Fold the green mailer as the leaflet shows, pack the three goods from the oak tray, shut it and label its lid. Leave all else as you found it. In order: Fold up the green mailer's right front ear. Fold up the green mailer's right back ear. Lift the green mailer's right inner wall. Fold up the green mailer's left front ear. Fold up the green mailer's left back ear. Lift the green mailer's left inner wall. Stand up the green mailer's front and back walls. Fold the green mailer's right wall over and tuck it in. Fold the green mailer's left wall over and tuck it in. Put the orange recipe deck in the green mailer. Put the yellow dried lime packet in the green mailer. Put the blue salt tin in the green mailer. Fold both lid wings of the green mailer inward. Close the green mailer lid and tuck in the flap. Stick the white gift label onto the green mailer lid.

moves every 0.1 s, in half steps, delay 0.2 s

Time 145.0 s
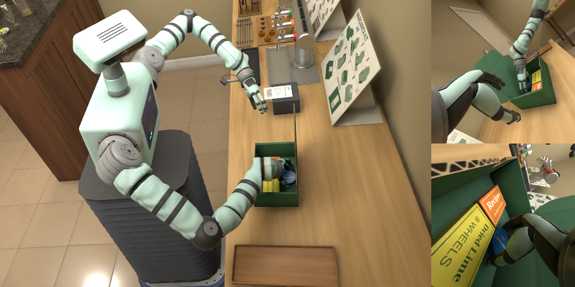C545 R515777467539592494527495596062t509501604i517577605m503576605e451728389 L497738520519590461463543582063t512498604i518423606m503422605e438687610

R497496497t505497500i500498500
R497494497
R496476498t504500500
R492454499
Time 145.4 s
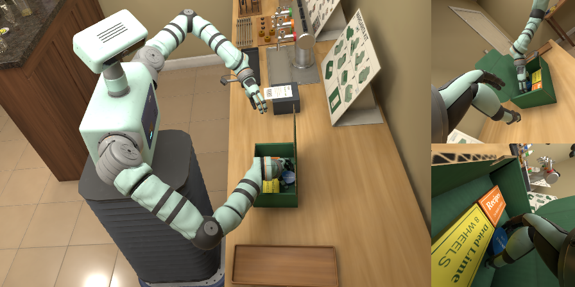C545 R515776467539592494527496596068t513497604i518579605m503578605e451728388 L497738520519590461463543582063t512498604i518423606m503422605e438687610

R483434502t499503500
R473420502t498503500 L497496497
R466420503 L501482483489496496500
R460424503t498501500 L505464466471492491500
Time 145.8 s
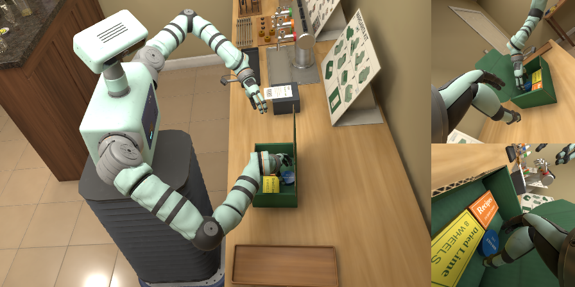C545 R513766467539592494527495596066t515499604i518578605m503578605e453722385 L497738520519590461463543582063t512498604i518423606m503422605e438687610

R462448472514506504500t499501500 L507450451458488486500
R469478429535514507500 L511442443451486484500
R471498400548518509500 L514440437450484483500
R472504389552520510500 L517440432450482483500
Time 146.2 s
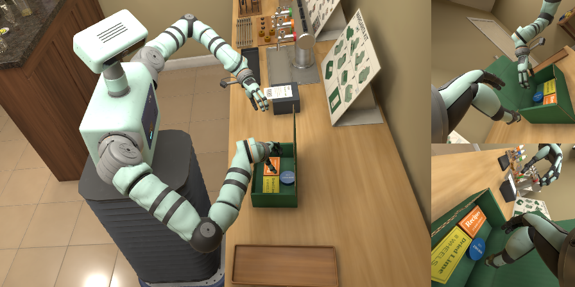C545 R505753464537593500530488595065t513501604i518578605m503578605e446718374 L500729511528577443462564567063t512498604i518422606m503422605e437699609

R473506391552520510500 L527444428450482483500
R473508396549520510500e400470441 L542454426451482484500e524636409
R483518419535518507500e418504471 L557468426458482486500
R493532453520512501500 L569480427465482488500
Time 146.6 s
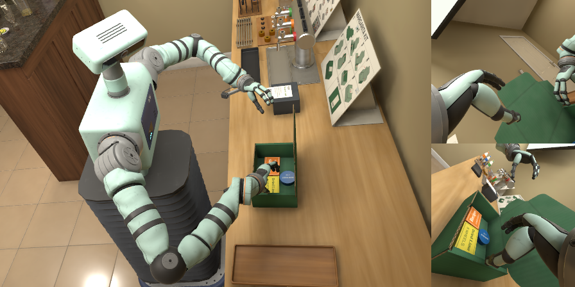C545 R499753442532590530545458579064t513501604i518578605m503578605e422713357 L506716496545547424465587534063t512498604i518422606m503422605e441723596

R497536479508506501500 L565494432472484490500
R498532491503502500500 L556510446479486492500e449632287
R497528500 L538528464485490495500e430598296
R497526500 L515546484e439548364
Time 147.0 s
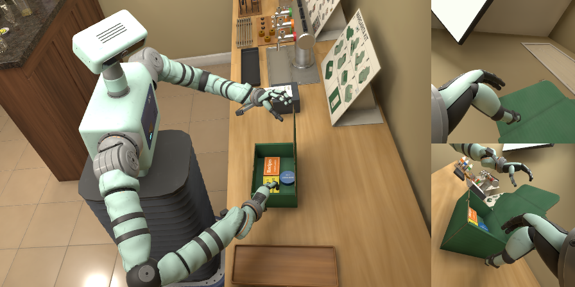C545 R497761433532586540551448569064t513501604i518578605m503578605e414721358 L522713479558523422472596507063t512498604i518422606m503422605e439751560

R497518503 L495542497497498484500e447524397
R498508504 L481526503496500459500e459510405
Rm501497500 L480520504491500441500t500501500i499508501e486498432
Ri500498500 L481520503489498435500i499512502e513492470
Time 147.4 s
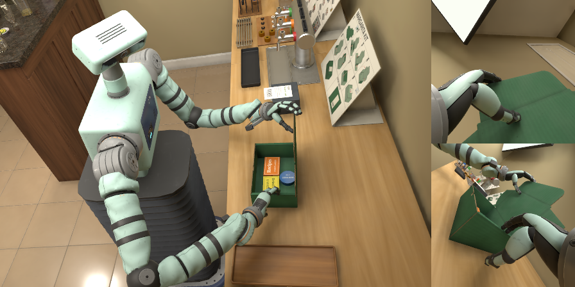C545 R497764433533585541551448568066t513501604i518579605m502580605e413725359 L523720477561514422481598503068t513498604i518414604m503422605e428758534

Rm502496500 L483524505491498444500i499514502m500502500e523492496
Rm501495500 L484526506495500461500t498501500i500515502e521494508
Ri500497501m501495501 L484526506498500486500t499500500i499517502e503502519
Rm501494501 L481528506502500509500i499516502e478512527
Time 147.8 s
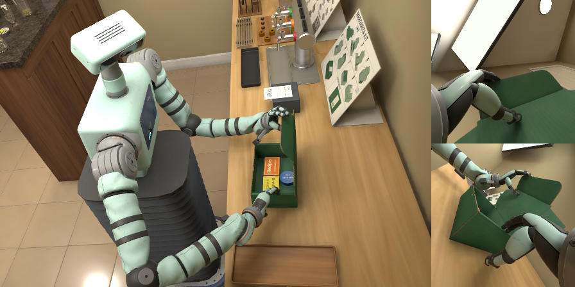C545 R497765433533585541551447568066t513501604i518579605m503580605e413725360 L518724478560480422526596496068t513499604i518416604m503422605e431756531

L478534506505502527500i499514502e460518530
Rm501494501 L477538504504502541500e446520526
Ri500497500m501493500 L480538504505500549500e443518526
L486534502506500553500
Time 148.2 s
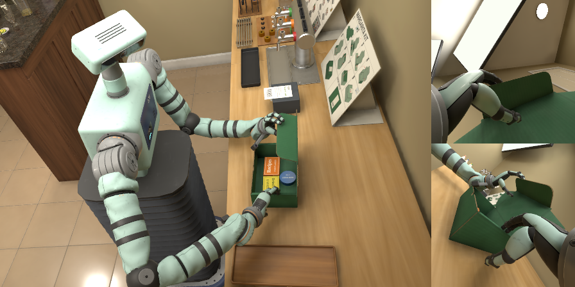C545 R497764433533585541551447568065t513501604i518578605m504580605e413725360 L513731478562493422509600498062t513499604i517426606m503423605e422760537

Ri500497500 L493530501509502559500i500505500
L497528500508502567500i500504500
Rm500493501 L498522501506500556500i500502500m500501500
L500512503502500527500i500498500
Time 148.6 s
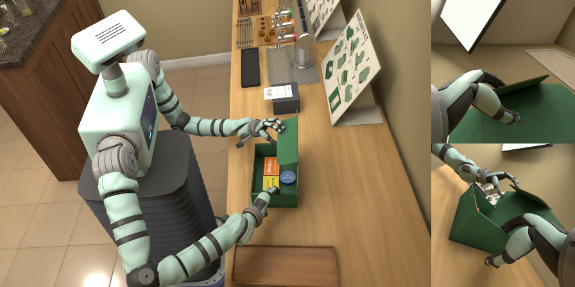C545 R497764433533585541551447568065t513501604i518578605m504579605e413725360 L511739478558524422465594503062t513499604i517429606m504418605e418761550

Ri499497501m500492501 Li500494499m499507500
Li500493499m499508500
L500500500501500502500m499509500
Lm499510501
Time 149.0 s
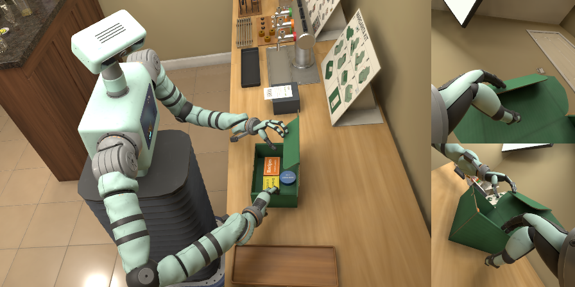C545 R497764433534585541551447568065t513501604i517577606m503579605e413725360 L511741479555531423455589504065t513499604i517425605m504417605e420759556

Ri500498500
Rm501492500 Lm498509500
hold
hold
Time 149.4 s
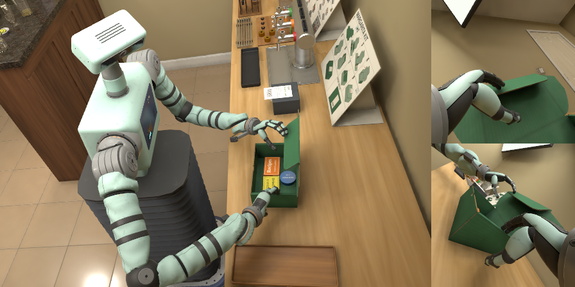C545 R497764433534585541551447568064t513501604i517577606m503578605e413725360 L511741479555532423455589505064t513499604i517423605m504422605e420759557

Ri500498500m501491500 Lm499505500
hold
Rt500506500i500501500m500498500 L490498506500500500500t500494500i500506500m500507500
Rt500511500m500499500 L466492516499502493500t500488500i500512500m500511500
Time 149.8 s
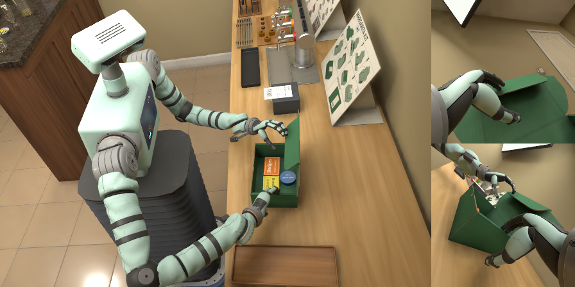C545 R497764433534585541551447568064t513501604i518577605m504578605e413725360 L511741479555532423455589505063t513499604i517423605m503424605e420759557

R498494501t500512500m500499500 L450488528501504483500t500487500i500513500m500512500
R498468501t500511500m500499500 L449488539507508472500t500488500i500512500m500512500
R499442498496496493500t500511500 L464490547517510461500t500490500i500505500m500499500
R496434493492486473500t500502500i500497500m500498500 L490494552524512452500t500497500i500505500
